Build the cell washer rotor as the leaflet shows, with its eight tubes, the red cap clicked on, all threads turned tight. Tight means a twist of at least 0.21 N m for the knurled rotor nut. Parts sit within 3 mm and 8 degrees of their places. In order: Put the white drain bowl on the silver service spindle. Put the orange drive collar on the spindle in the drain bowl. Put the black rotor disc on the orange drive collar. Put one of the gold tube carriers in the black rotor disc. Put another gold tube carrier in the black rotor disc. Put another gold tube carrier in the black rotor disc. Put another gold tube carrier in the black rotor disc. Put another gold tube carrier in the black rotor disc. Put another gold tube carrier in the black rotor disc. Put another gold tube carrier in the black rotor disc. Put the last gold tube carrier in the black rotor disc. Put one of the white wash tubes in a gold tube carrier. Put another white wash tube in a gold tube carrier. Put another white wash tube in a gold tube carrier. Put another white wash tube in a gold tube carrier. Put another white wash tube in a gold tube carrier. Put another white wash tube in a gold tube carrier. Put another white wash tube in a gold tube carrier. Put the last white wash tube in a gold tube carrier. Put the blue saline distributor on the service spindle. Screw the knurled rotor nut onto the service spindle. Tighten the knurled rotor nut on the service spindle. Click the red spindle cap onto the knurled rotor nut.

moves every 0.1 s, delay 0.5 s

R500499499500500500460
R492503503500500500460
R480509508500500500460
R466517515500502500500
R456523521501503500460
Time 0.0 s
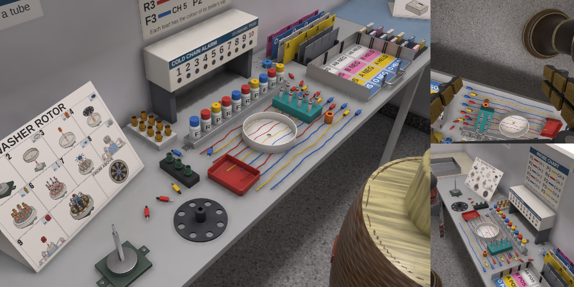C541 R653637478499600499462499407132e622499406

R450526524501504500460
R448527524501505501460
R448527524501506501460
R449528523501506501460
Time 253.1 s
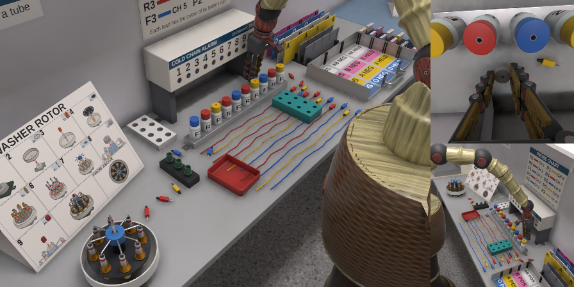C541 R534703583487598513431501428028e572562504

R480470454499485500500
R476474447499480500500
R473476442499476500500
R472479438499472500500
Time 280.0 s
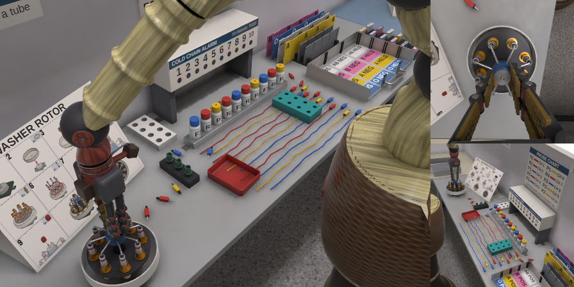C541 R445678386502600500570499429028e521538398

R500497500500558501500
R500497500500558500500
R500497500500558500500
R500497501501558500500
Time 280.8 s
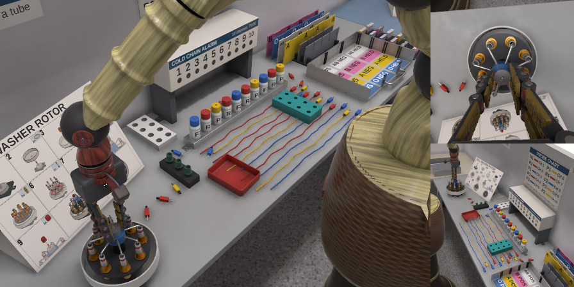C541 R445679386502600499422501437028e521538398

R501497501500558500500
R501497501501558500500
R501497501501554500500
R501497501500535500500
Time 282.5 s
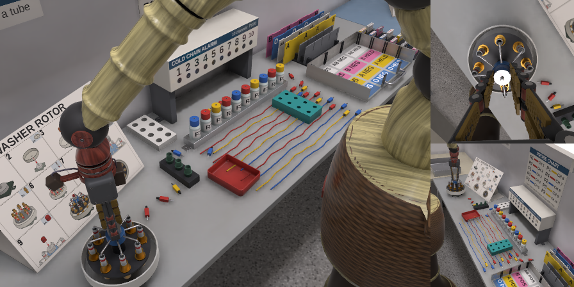C541 R444679386501600499464501593028e521538398

R501498500500456501500
R502498500500444500500
R502498500500442500500
R502498501500442500500
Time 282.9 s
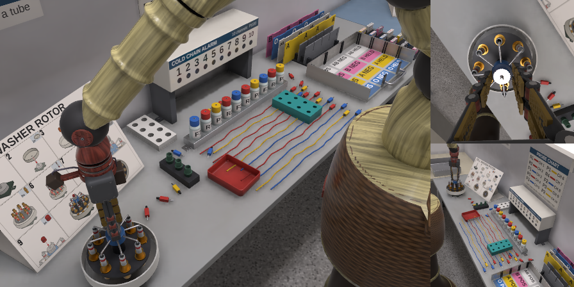C541 R445678386501600499464501593036e521538398

R501498501500442500500
R501498501500442500500
R502498500499442500500
R502498500499442500500
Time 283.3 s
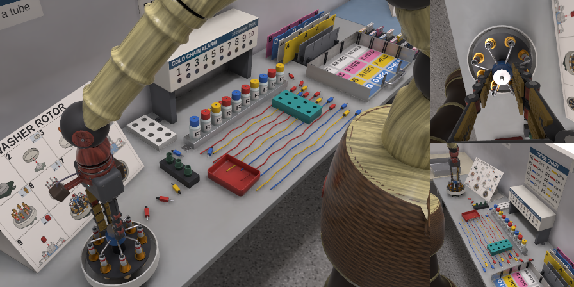C541 R444678386501600500422501563036e522538398

R502498501500442500500
R501498501500442500500
R501498501500442500500
R501498501500442500500
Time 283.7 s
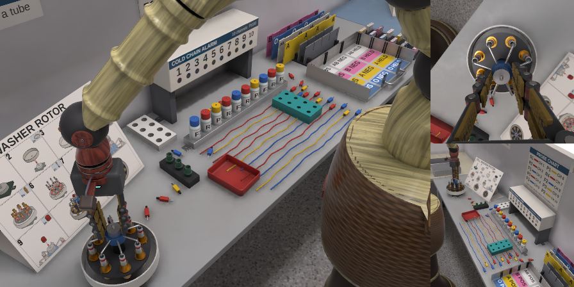C541 R444678386501600500401501484036e521538398

R502498501500442501500
R502498500500442501500
R502498500500442500500
R502498500500442500500
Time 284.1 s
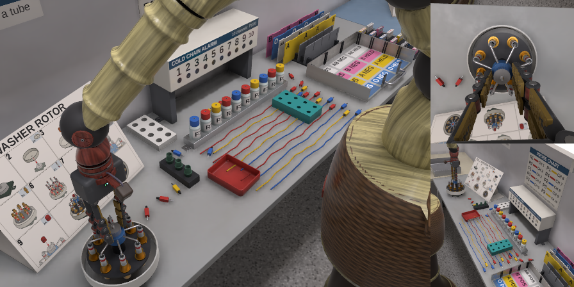C541 R444678386501600500445500416036e521538398

R501498501500442500500
R501498501500442500500
R501498501500442500500
R502498500500442500500
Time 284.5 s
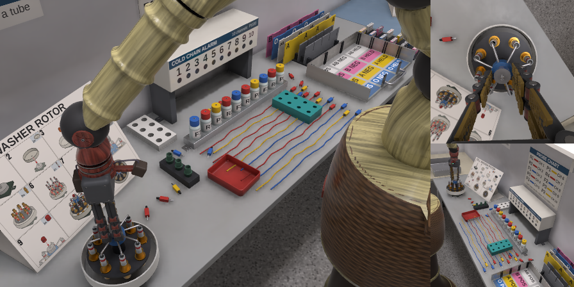C541 R444678386501600500525500403036e522538398

R502498500500442500500
R502498500499442500500
R501498501499442500500
R501498501500442501500
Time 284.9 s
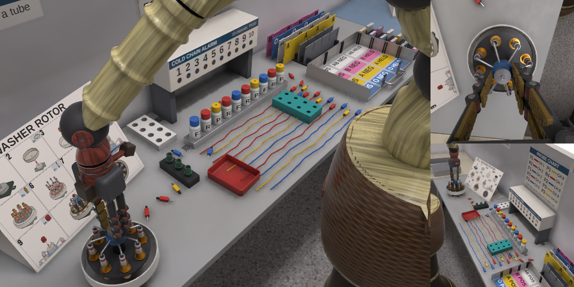C541 R444678386501600500589499454036e521538398

R501498501500442501500
R502498500500442500500
R502498501500446500500
R502498500500465500500
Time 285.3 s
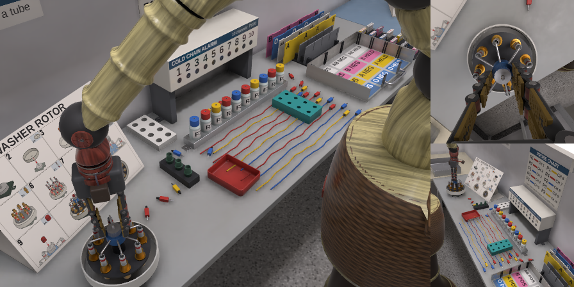C541 R444678385501600500594499535036e521538398

R502498501500486500500
hold
R501498501499500500480
hold
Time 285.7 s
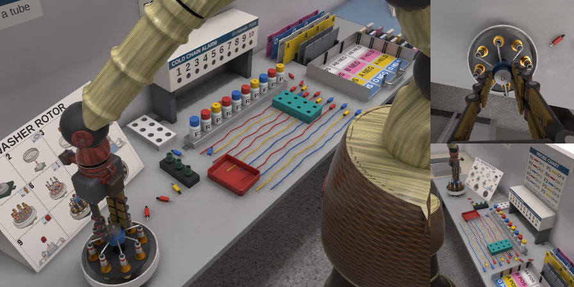C541 R444678386501600500537500593036e521538398

Re500508499
hold
hold
hold
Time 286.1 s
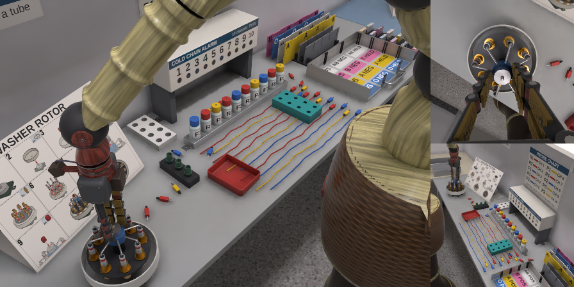C541 R444678386501600500506500600036e521538398

hold
hold
hold
hold
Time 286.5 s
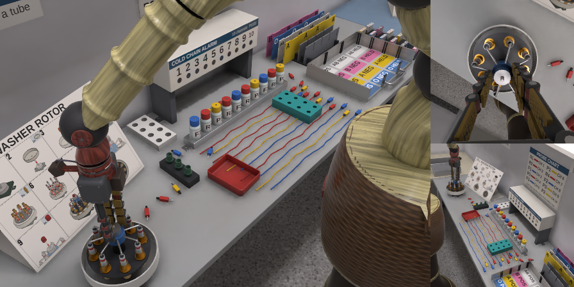C541 R444678386501600499507501600035e522538398

hold
hold
R502498500500523500500
R502498500501547500500
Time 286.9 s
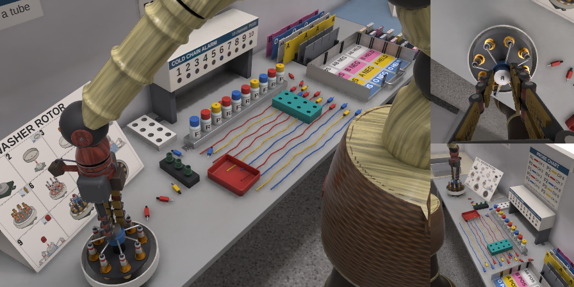C541 R444678386501600499507501600028e522538398

R502498500501558500500
R502498500500558500500
R502498500500558500500
R502498500500558500500
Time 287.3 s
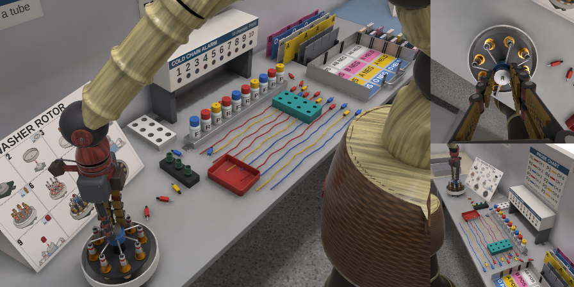C541 R444678386501600499509501600028e522538398

R502498499500558500500
R501498499500559500500
R501498499499559500500
R501498499499558500500
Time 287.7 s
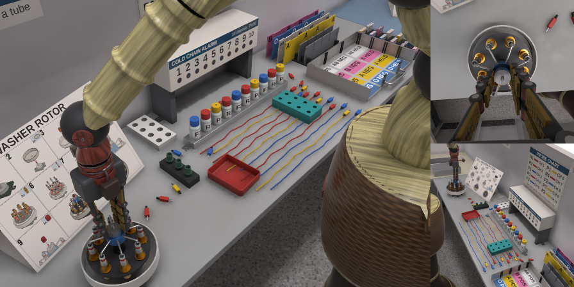C541 R444678386501600500578499562028e522538398

R501498499499558500500
R500498499500558500500
R500498499500558500500
R500498499499558501500
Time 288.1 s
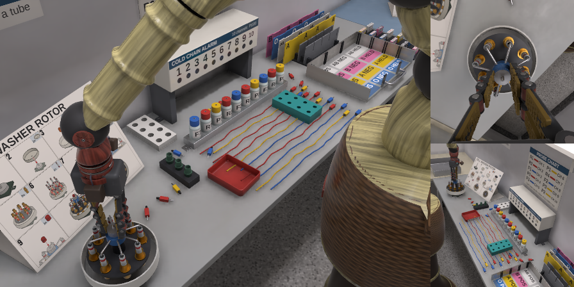C541 R445678386501600501599499483028e522538398

R500498499499559501500
R500498500500559501500
R499498500500558500500
R499498500500558501500
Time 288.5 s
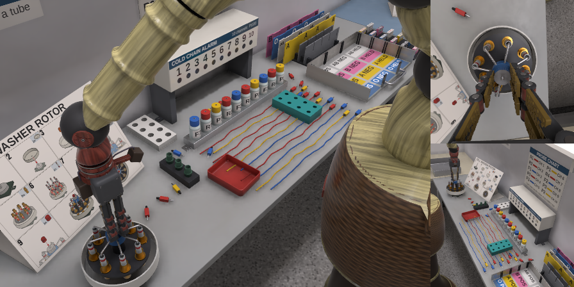C541 R445678386502600500554499416028e522538398

R499498500500559501500
R500498500500558501500
R500498501500558501500
R500498501500558500500
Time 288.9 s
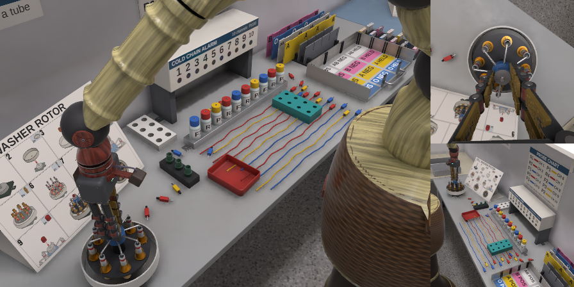C541 R445678386502600500484500401028e522538398

R500498501500559500500
R500498501500558500500
R500497501501558500500
R501497501501558500500
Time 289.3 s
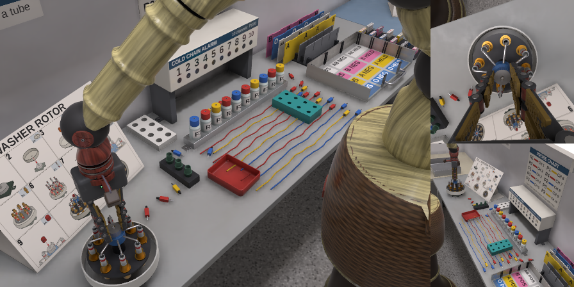C541 R445678386501600500411501455028e522538398

R501497501500558500500
R501497501500555501500
R501497501500535500500
R501497501500514500500
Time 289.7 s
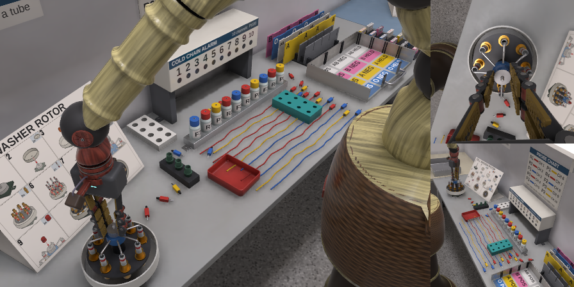C541 R445678385501600499407502536028e522538398

hold
hold
R502497501500500500510
R502497501500500500508
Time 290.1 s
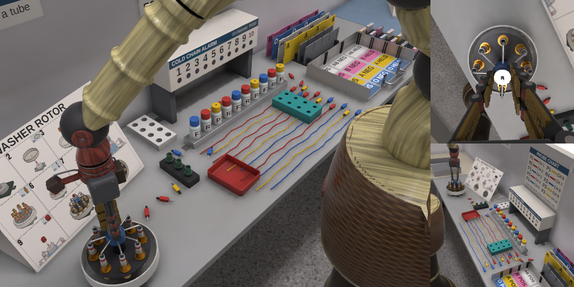C541 R444679386501600499460501592028e522538398

hold
hold
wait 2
R501499500500496500500
R501499500500478501500
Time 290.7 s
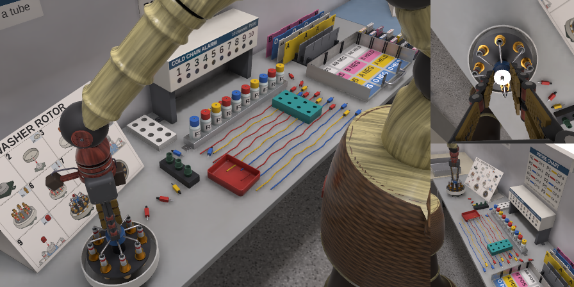C541 R444679386501600499465501593028e522538398

R501498500500458501500
R502498500500448500500
R502498501500446500500
R502499501500445500500
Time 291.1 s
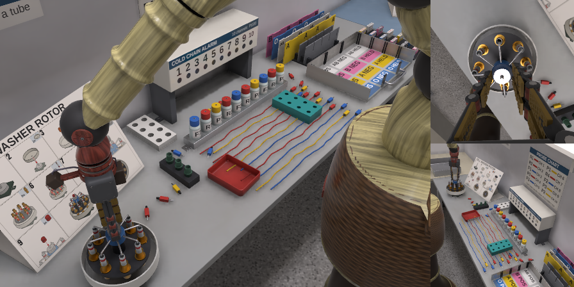C541 R444678386501600499464501593036e522538398

R501498501500445500500
R501498500500446500500
R501497500500446500500
R502498501499446500500
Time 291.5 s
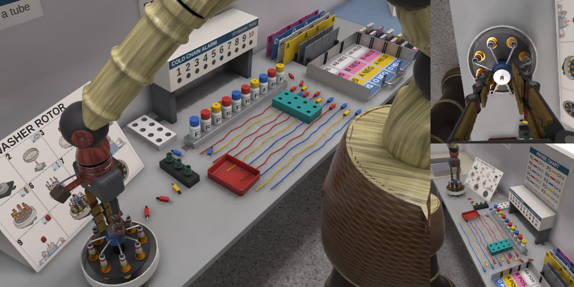C541 R444678386501600500419501558036e522538398

R502498501499445500500
R502498501500445500500
R501498500500446501500
R501498500500446501500
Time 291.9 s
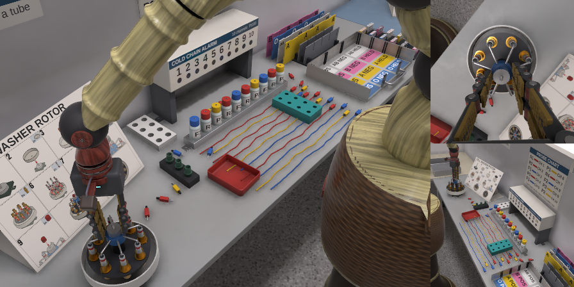C541 R444678386501600500401501483036e522538398

R502498501500446500500
R502498501500445500500
R502498501500445500500
R501498501500446500500
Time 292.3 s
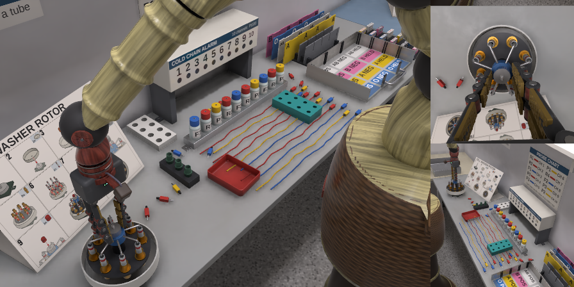C541 R444678386501600500442501418036e522538398

R501498500500450500500
R501498500500467500500
hold
R502498501
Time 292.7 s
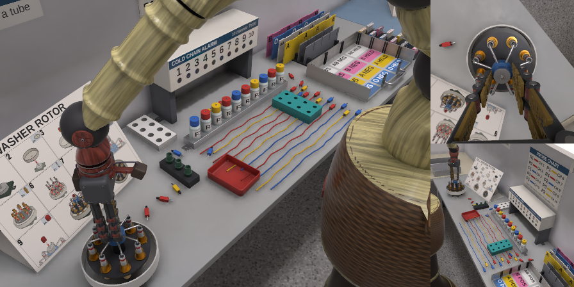C541 R444678386501600500517499401036e522538398

R502498501500500500480
hold
hold
hold
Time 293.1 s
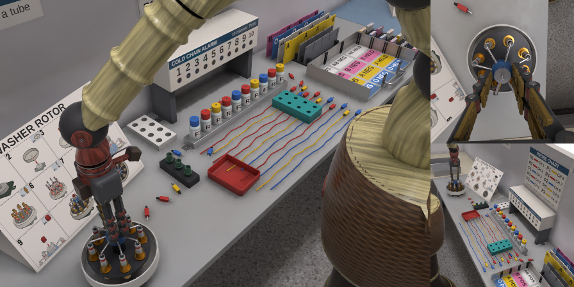C541 R444678386501600500568499427036e521538398

hold
hold
hold
hold
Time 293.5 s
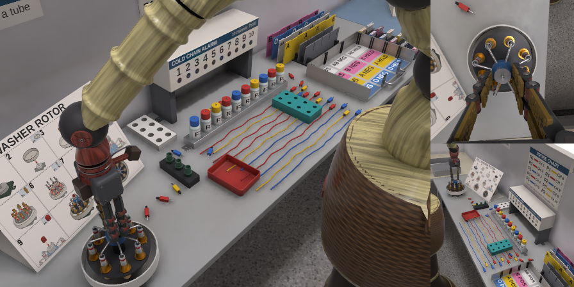C541 R444678386501600500568499427033e521538398

hold
hold
R501498501500522501500
R501498501500543501500
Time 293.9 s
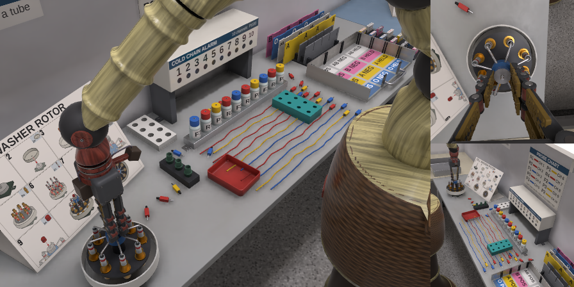C541 R444678386502600500568499427028e521538398

R501498501500553500500
R501498500500553500500
R501498500500554500500
R501498500500554501500
R501498500500554501500
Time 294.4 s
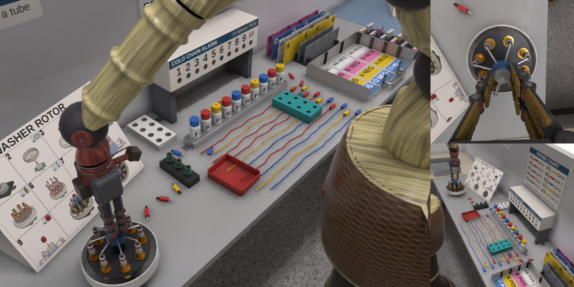C541 R444678386501600500560499420028e521538398

R501498500500554500500
R501498500500554500500
R501498500500554500500
R501498500500554500500
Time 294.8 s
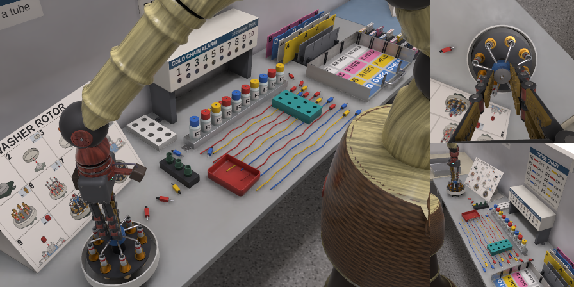C541 R444678386502600499488500401028e521538398

R501498500500554500500
R501498500500554500500
R500498500500551500500
R500498500500533501500
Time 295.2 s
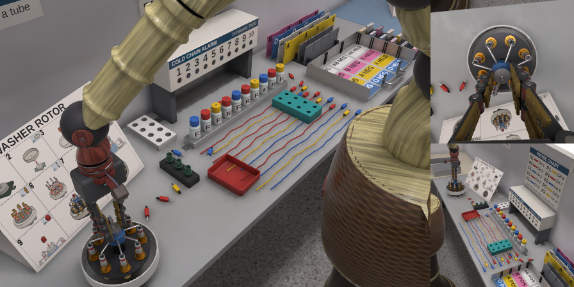C541 R444678386501600499422501437028e521538398

R501498501500513501500
hold
hold
R501497501500523500500
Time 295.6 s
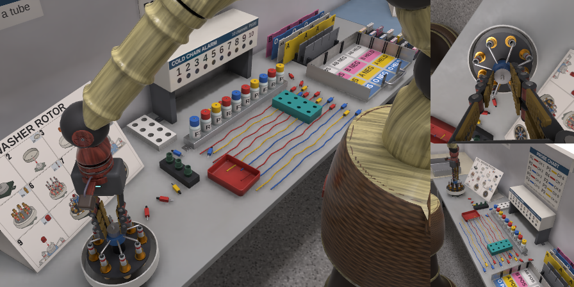C541 R445678386502600499400502509029e521538398

R501497501500546500500
R501497501500556500500
R501498501501553500500
R500498500501534500500
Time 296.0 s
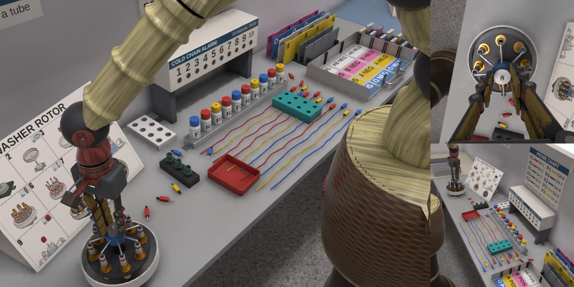C541 R444678386501600499407501537028e521538398

R501498500500514501500
R501498500500503501500
hold
hold
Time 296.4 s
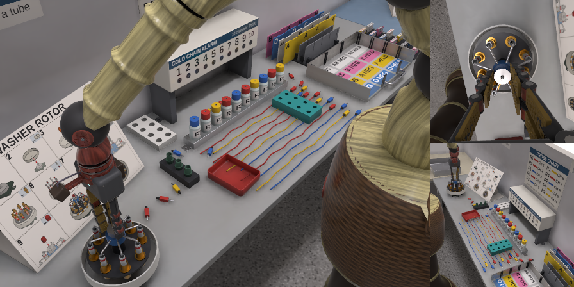C541 R445678386501600499436501577029e522538398

R501498501500500500510
R501498501500500500508
hold
hold
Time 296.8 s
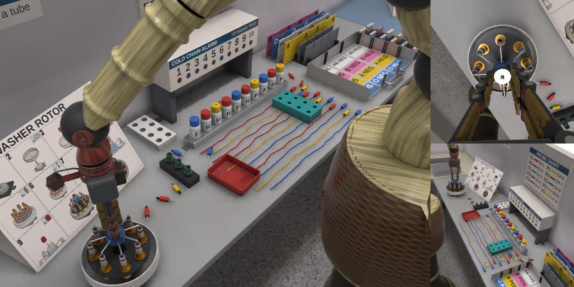C541 R445678386501600500462501593028e521538398

hold
R502498500
R502498500500496501500
R502498500500478501500
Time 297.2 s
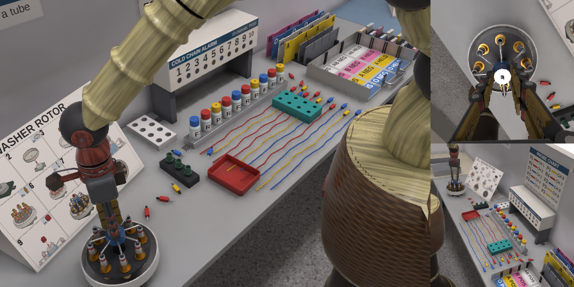C541 R444678386502600500463501593030e521538398

R502498501500457500500
R501498501500446500500
R501498501500444500500
R502498500500445500500
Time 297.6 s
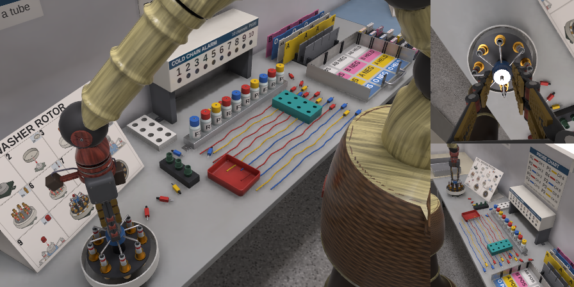C541 R444678386501600500462501593036e521538398

R502498500500445500500
R502498500499444500500
R502498501499447500500
R501498501500466500500
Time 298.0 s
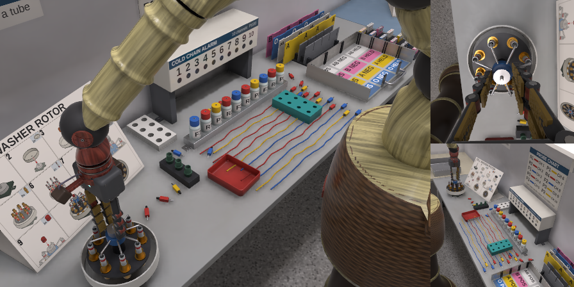C541 R444678386501600500416501555036e521538398

R501498501
hold
R502498501500500500480
hold
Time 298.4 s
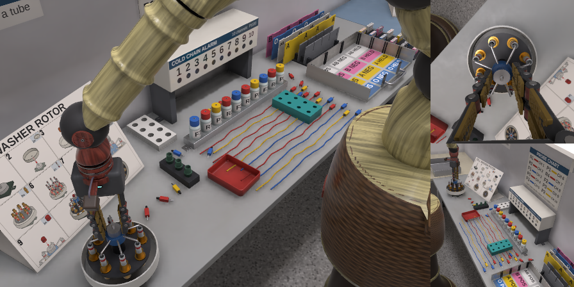C541 R444678385501600499402501478036e522538398

hold
hold
hold
hold
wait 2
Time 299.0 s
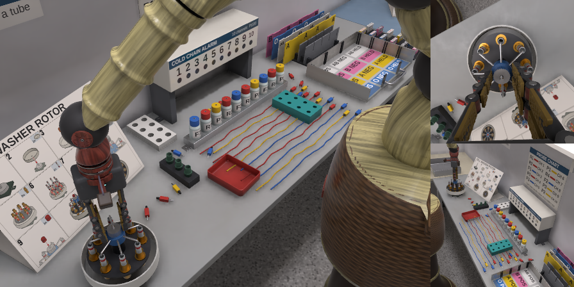C541 R444678386501600500409501459036e521538398

hold
hold
hold
hold
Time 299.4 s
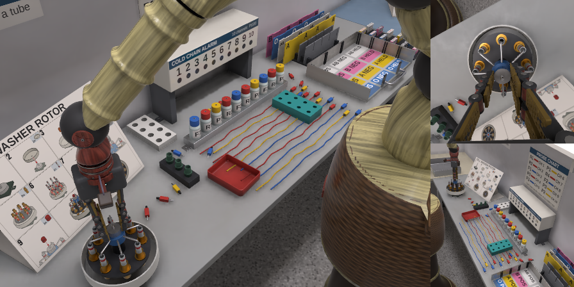C541 R445678386501600500409501459029e521538398

R501498500500522500500
R501498500500545500500
R500498500500556501500
R500498500500553501500
